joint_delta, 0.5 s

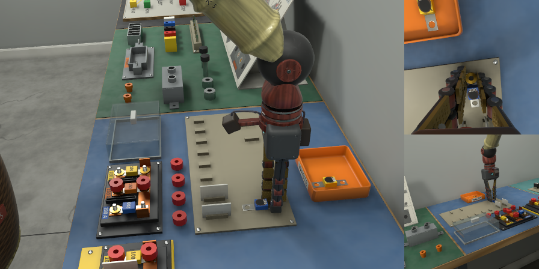R joints -7 41 30 66 0 43 -1, 718 85 25, 0 0 -100, 13 -99 0, 18. Torso joints 302. Camera 696 -511 583, -15 81 -57, 99 15 -4

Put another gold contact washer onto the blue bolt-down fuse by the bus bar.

R500471498518499513516497
